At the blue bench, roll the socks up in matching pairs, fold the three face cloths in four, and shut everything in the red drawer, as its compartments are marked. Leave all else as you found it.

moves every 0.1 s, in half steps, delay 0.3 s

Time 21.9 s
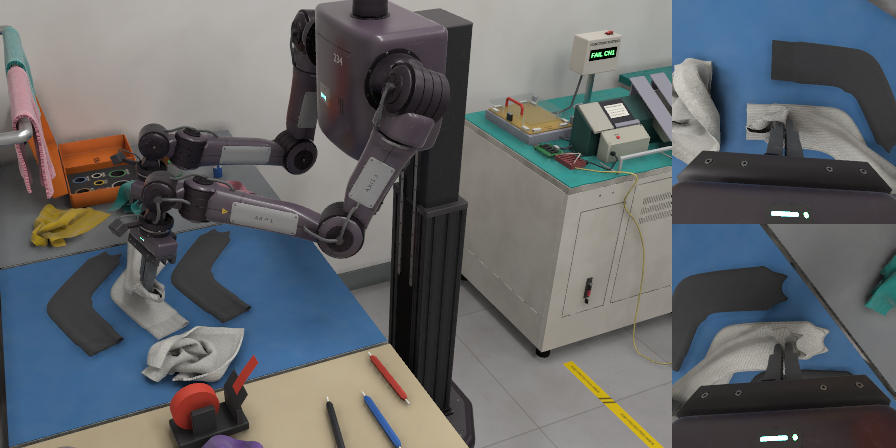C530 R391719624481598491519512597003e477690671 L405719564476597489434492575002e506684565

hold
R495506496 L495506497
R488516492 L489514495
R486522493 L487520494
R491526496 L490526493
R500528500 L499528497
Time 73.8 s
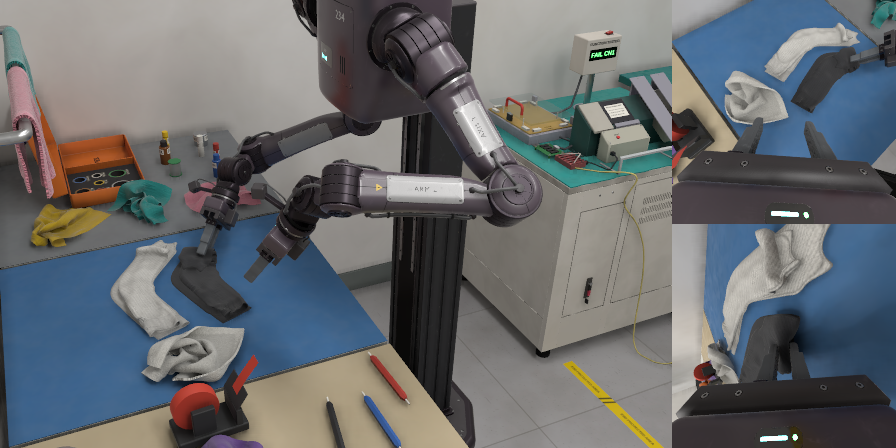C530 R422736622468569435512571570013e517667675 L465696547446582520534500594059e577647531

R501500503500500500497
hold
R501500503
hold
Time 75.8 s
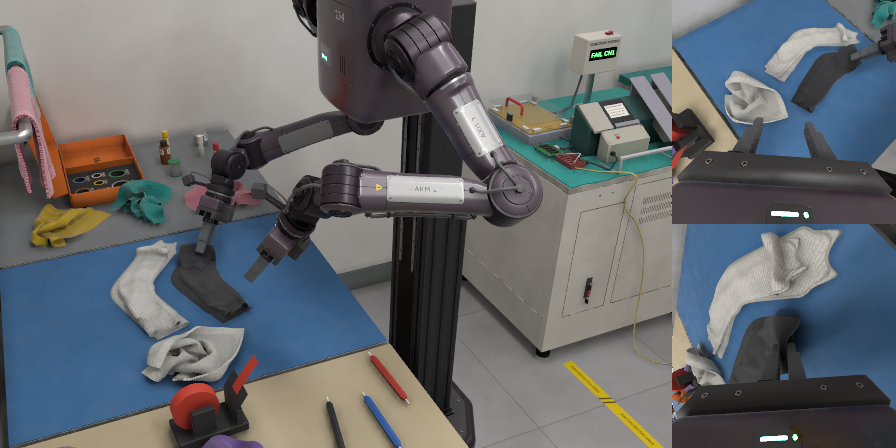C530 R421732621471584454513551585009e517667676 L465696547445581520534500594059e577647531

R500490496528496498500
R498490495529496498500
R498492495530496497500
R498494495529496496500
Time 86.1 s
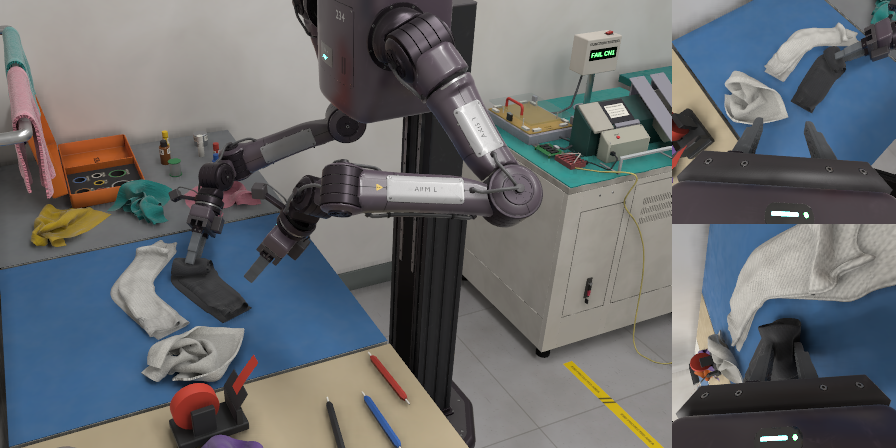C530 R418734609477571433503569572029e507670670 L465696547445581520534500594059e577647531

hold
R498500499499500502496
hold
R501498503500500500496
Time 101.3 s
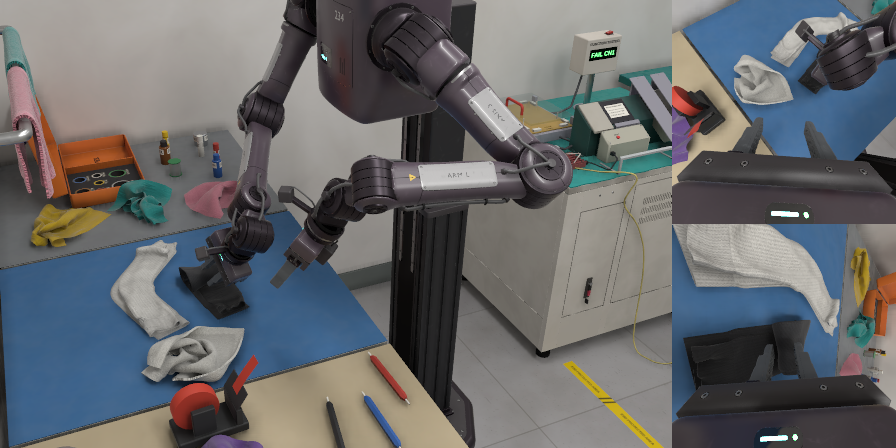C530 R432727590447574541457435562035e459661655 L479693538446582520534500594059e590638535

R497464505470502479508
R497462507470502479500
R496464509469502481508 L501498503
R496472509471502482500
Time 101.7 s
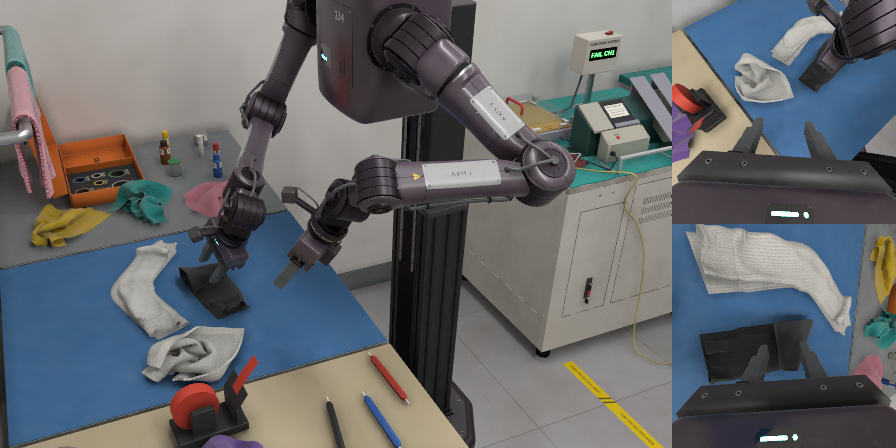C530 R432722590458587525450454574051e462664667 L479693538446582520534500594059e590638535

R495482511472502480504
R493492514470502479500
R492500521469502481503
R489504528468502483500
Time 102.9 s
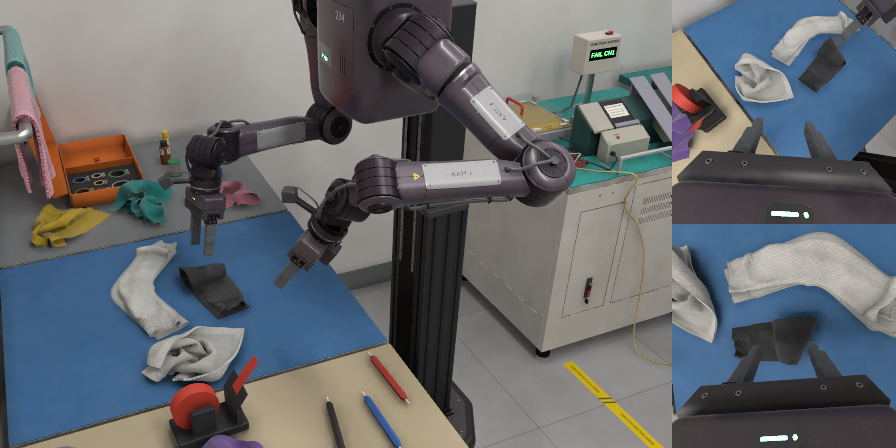C530 R428716597490597477448515584067e496671671 L479693538446582519534500594059e590638535

R500500504496500498504e479498492
R492500516486500491500e509498471
R490504526478500485500e533494445
R498504519483500490500e509496467
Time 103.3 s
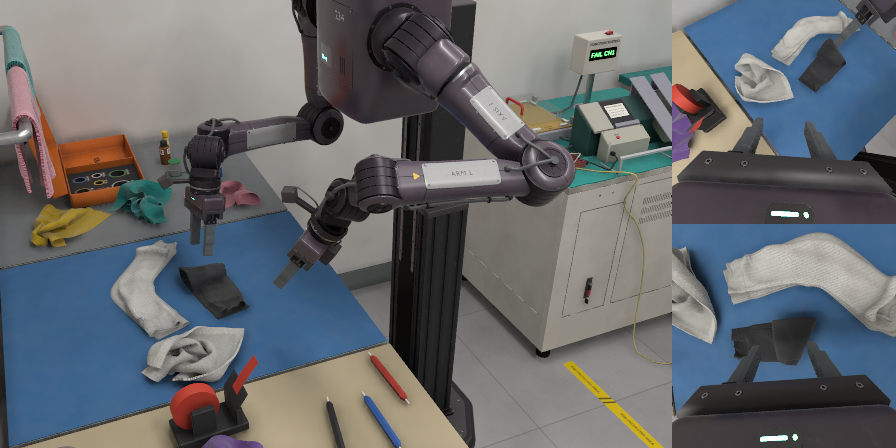C530 R428716598489597476448515584067e491671671 L479693538446582519534500594059e590638535

R500500509493500497500e470502512
Re451502539
R499500502e446498548
Re444496553
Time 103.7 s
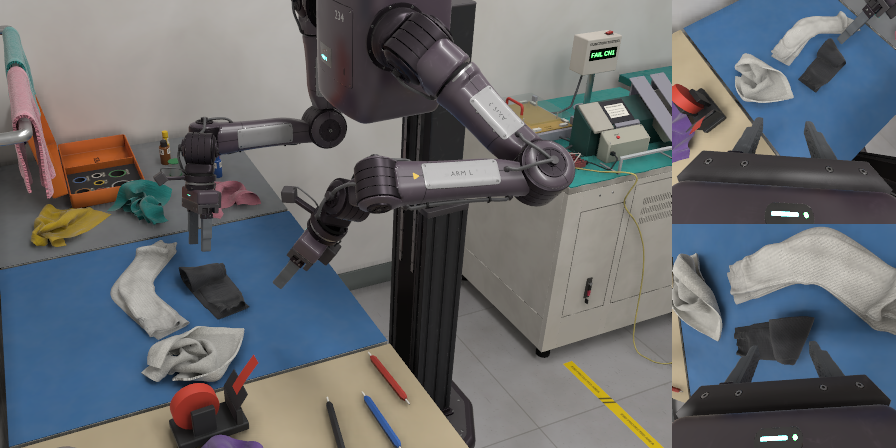C530 R426717601496594465449528581071e492671666 L479693538446582519534500594059e590638535

Re441492554
Re439486555
Re437480554
Re437476550
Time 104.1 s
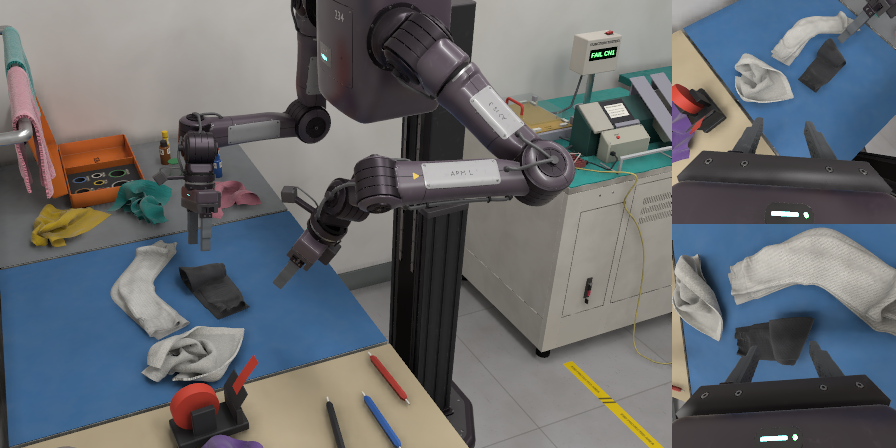C530 R426717601496594465450528582071e480670678 L479693538446582519534500594059e590638535

R501498503e437470543
Re437466539
R500500504497500496504e441464541
R499500511485502489500e469470547
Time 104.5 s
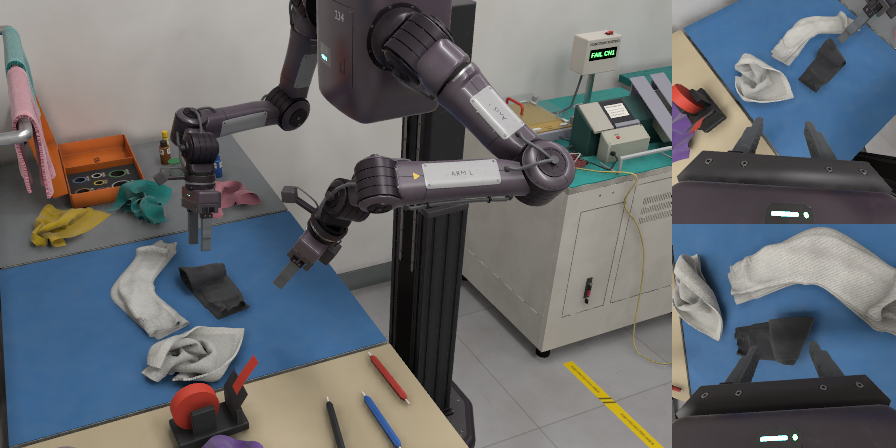C530 R426717601496594465450528582071e466665689 L479693538446582519534500594059e590638535

R495500515476502484500e500482547
R497498512483500490500e510494527
R499498506493500497500e503500508
hold
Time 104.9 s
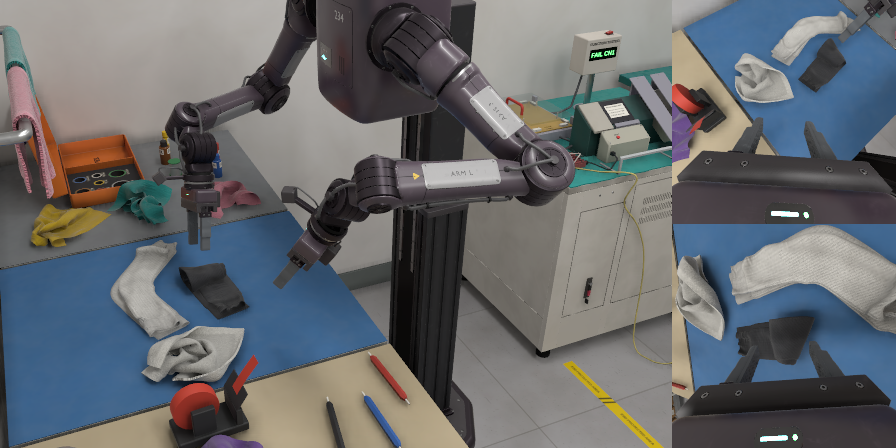C530 R426717602501591459452536580071e460658699 L479693538446582520534500594059e590638535

hold
hold
hold
hold
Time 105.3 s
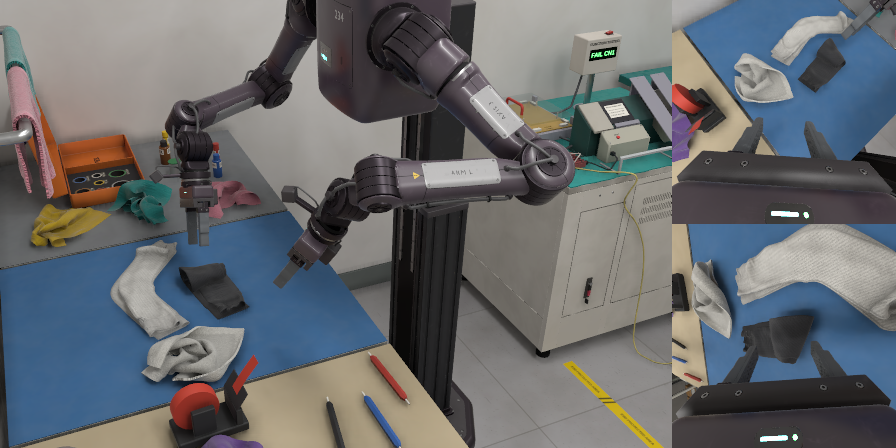C530 R425717604504589454453542578075e460658700 L479693538446582519534500594059e590638535

hold
R502510505491508496495
R501522512481518493500
R500532520477522492500
R499534522476522491500
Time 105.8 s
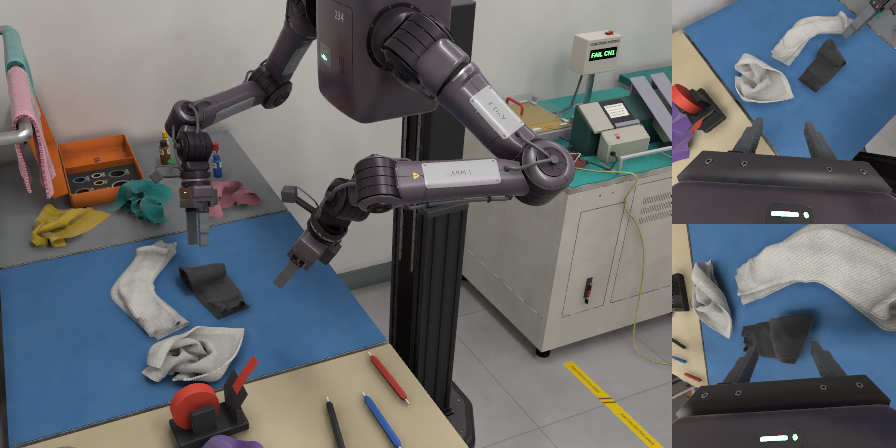C530 R425718604504587452456545578075e461659701 L479693538446582519534500594059e590638535

R499532517477520492496
R498528510480520491500
R501522503
R502518496502504501503
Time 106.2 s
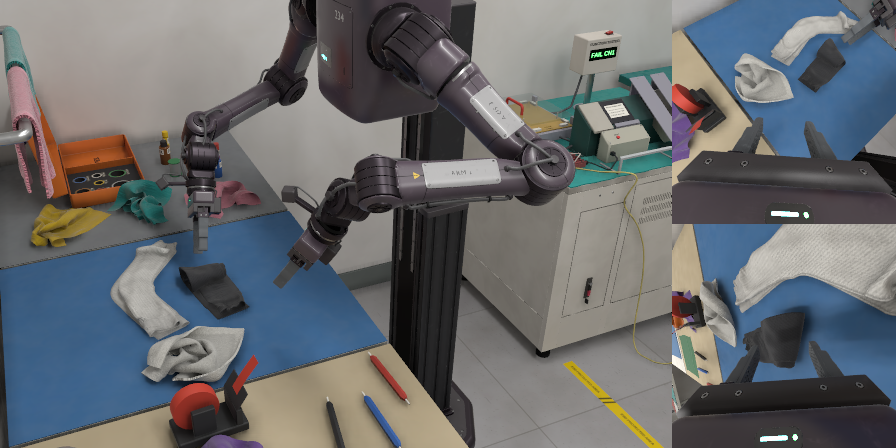C530 R425725607500578437472561574066e472659708 L479692539446582519534500594059e590638535

R504516491507500503500
R506514487507500503507
R506512487507500503500
R506508487505500503500
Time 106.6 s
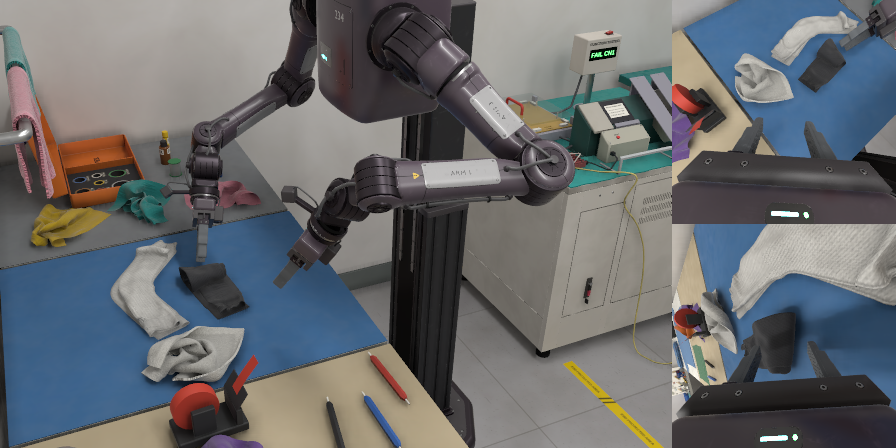C530 R425730607498576435477563574066e474661707 L479693538446582519534500594059e590638535

R506504483498500499496
R508502477490500498500
R510504474486500496500
R508504473486500496496
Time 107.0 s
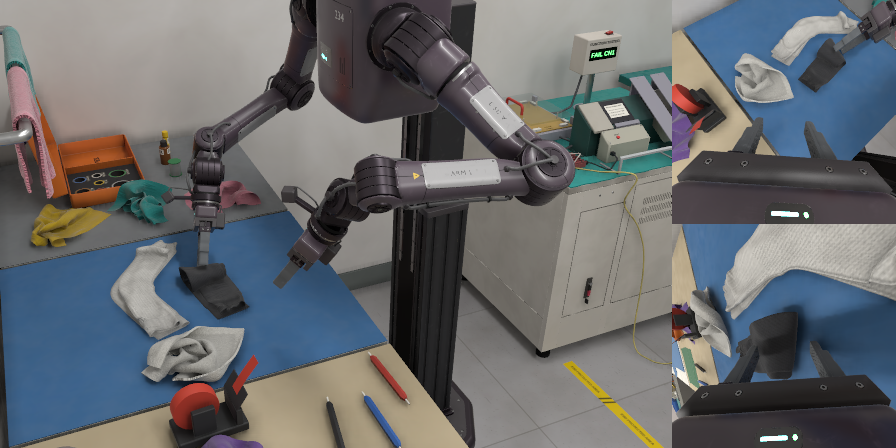C530 R426732604497578438477560577073e474662705 L479692538446582519534500594059e590638535

R507504475486500496500
R507504477486500498496
R504510486
R503512495494500499496
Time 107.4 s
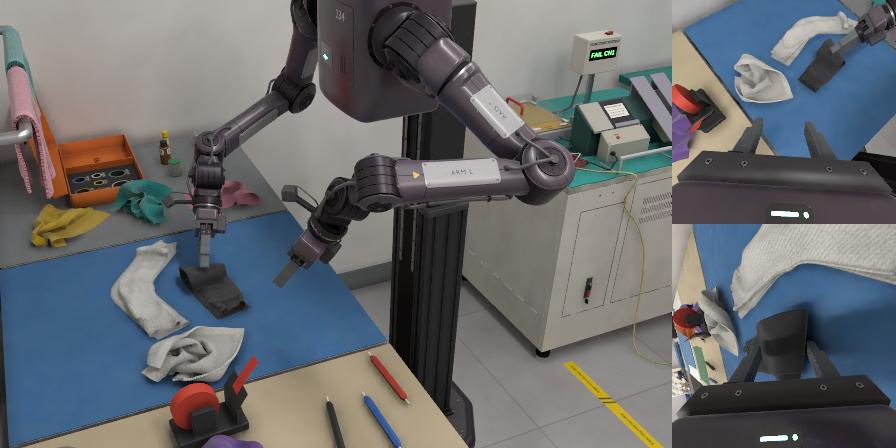C530 R427732600499573432479566572065e475663703 L479692539446582519534500594059e590638535

R501516498
R501518498496500500496
R500522500
R501520498498500499496
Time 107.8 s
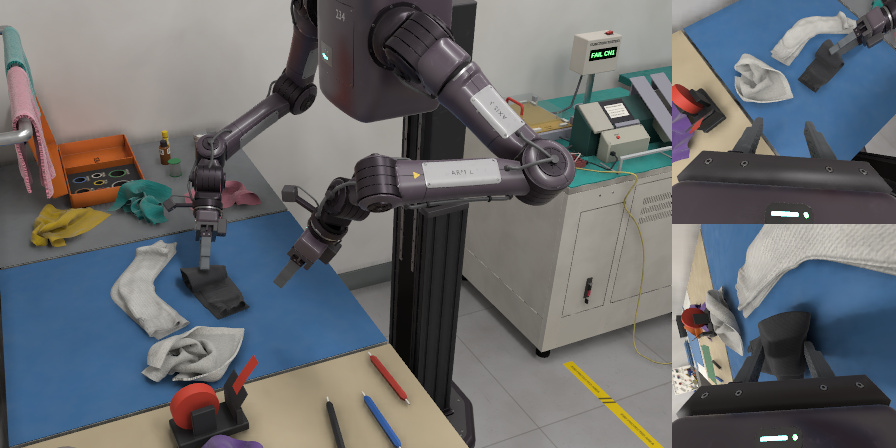C530 R428732599500571430479569569056e475663702 L479692539446582519534500594059e590638535

hold
R503518495498500499496
hold
R503514493498500499496
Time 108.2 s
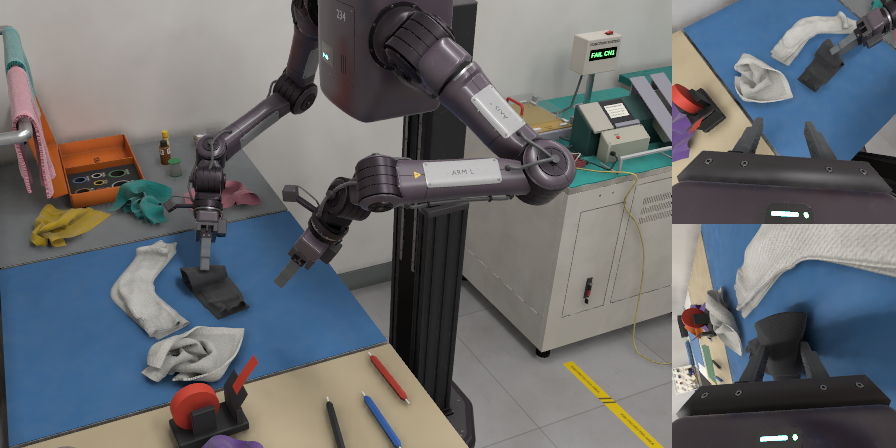C530 R427733599500571429479569569047e475663702 L480692539446582519534500594059e590638535

hold
R502510490497498501496
hold
R502508490497500501496
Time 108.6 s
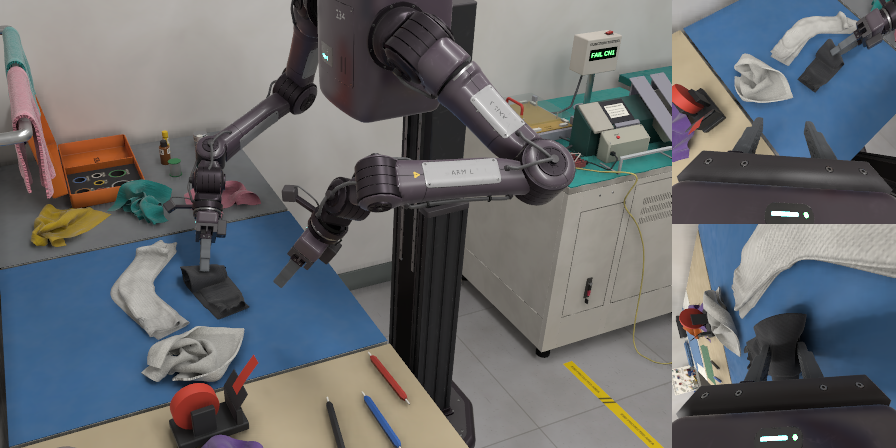C530 R427734600500571430479569570038e475663702 L479692539446582519534500594059e590638535

hold
R501506494497500501496
hold
R500502496498500499496
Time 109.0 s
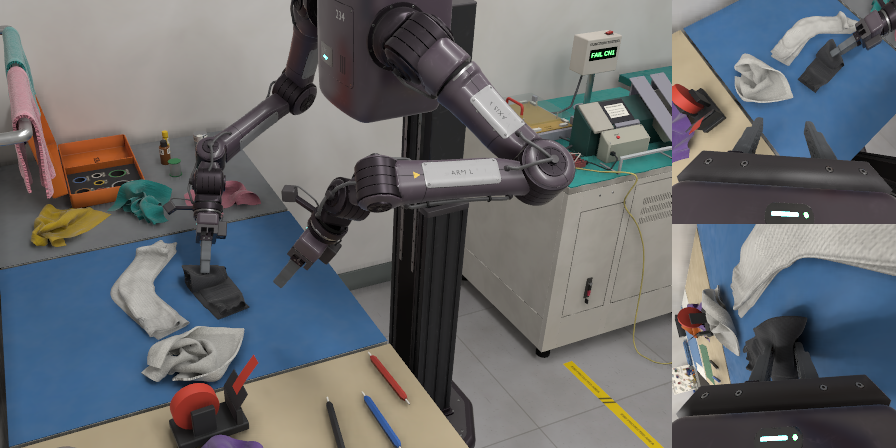C530 R428734600500571430479568570030e475663702 L479692539446582519534500594059e590638535

hold
R499500497497502501496
hold
R502500501499500502496
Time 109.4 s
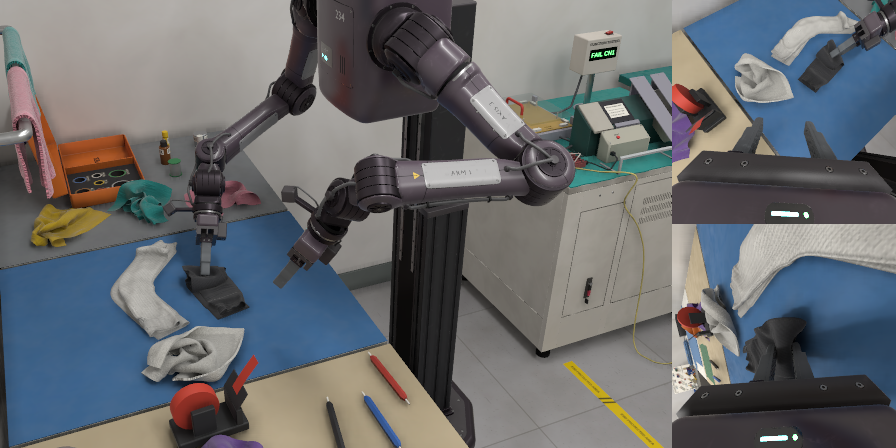C530 R428735599501571430479569569022e475664701 L479693538446582519534500594059e590638535

hold
R501500503500500500496
hold
R502500501500500500496
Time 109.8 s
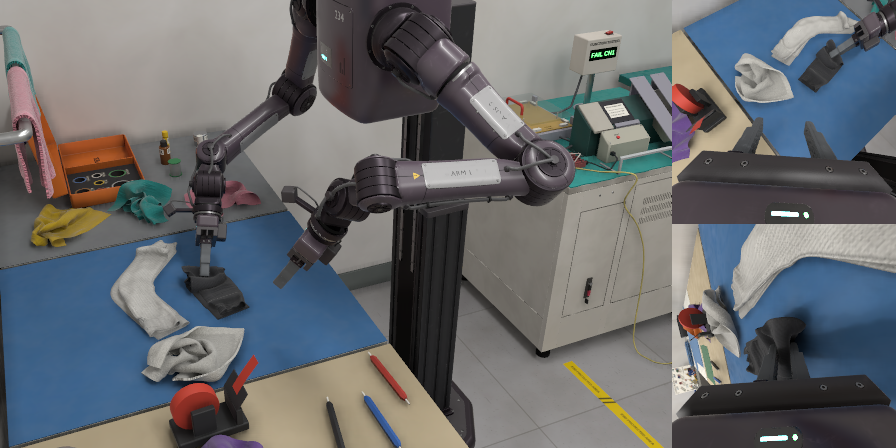C530 R427735598500571429478569569016e475664702 L479692538446582519534500594059e590638535

hold
R502500501500500500497
R501500503500500500497
R501500503500500500497
R502500501500500500505
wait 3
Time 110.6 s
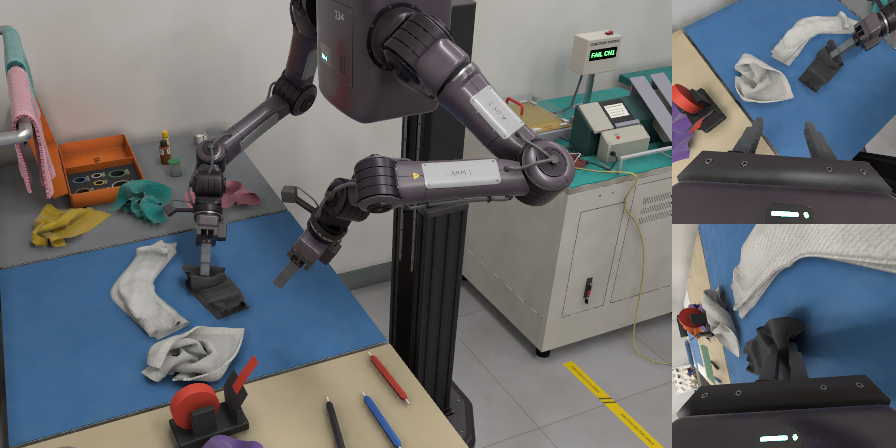C530 R428735599500570429479569569012e475664702 L479693538446582519534500594059e590638535

hold
Re507506490
Re526514477
Re539520465
Re541520460
Re541518455
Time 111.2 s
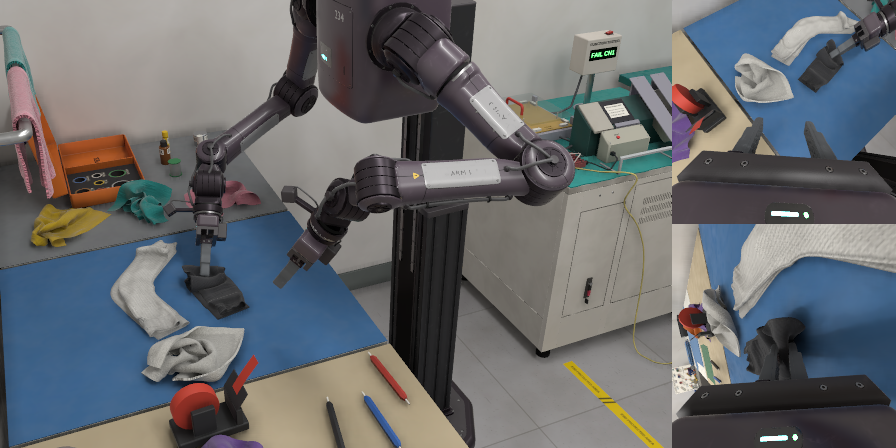C530 R427735599500570429479569569012e478665700 L479693538446582519534500594059e590638535

R499500502e538516452
Re537514449
R496500509e522508462
R489498524500498500500e499502488
